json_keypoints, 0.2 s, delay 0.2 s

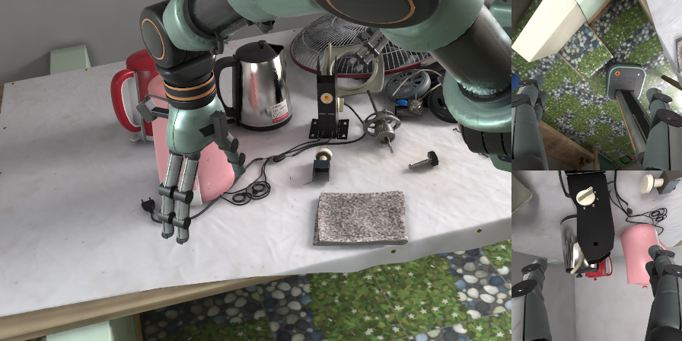R 597 -507 233, 68 33 -65, -39 92 5, 126, tips 0 -75 146, 12 74 147, -12 74 147. L 411 361 463, 0 0 -100, 0 -100 0, 126, tips 0 75 145, 12 -74 147, -12 -74 147. Camera -48 902 1004, 47 -66 -58, -85 -52 -9
{"right": {"points": [514.8, -546.3, 311.3, 625.2, -574.2, 229.0, 568.4, -439.8, 237.0], "thumb": [0.0, -74.9, 145.6], "index": [11.5, 73.7, 146.7], "middle": [-11.5, 73.7, 146.7]}, "left": {"points": [411.6, 360.9, 583.3, 411.4, 287.9, 463.3, 411.3, 434.0, 463.3], "thumb": [0.0, 75.2, 145.4], "index": [11.5, -74.1, 146.5], "middle": [-11.5, -74.1, 146.5]}}

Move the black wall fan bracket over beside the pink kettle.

{"right": {"points": [509.6, -540.3, 268.5, 622.2, -573.7, 191.4, 567.8, -438.1, 191.5], "index": [11.5, 73.6, 146.8], "middle": [-11.5, 73.6, 146.8]}, "left": {"points": [411.5, 361.1, 583.3, 411.4, 288.1, 463.3, 411.4, 434.2, 463.3]}}
